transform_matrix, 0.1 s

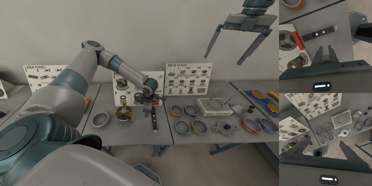R 704 -96 473, 0 0 -100, 0 -100 0, 128. L 454 169 109, 0 1 -100, -93 -37 0, 25. Base. Camera 127 41 685, 60 34 -72, 49 -87 0
right matrix: 1.000 0.001 -0.002 0.704 0.001 -1.000 -0.003 -0.096 -0.002 0.003 -1.000 0.473; gripper: 0.128
left matrix: 0.371 -0.929 -0.003 0.454 -0.929 -0.371 0.006 0.169 -0.007 0.001 -1.000 0.109; gripper: 0.025
base: 0.000 0.000 0.000

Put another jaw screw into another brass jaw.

right matrix: 1.000 0.001 -0.001 0.704 0.001 -1.000 -0.001 -0.096 -0.001 0.001 -1.000 0.473
left matrix: 0.497 -0.868 0.007 0.473 -0.868 -0.497 0.003 0.121 0.001 -0.007 -1.000 0.069
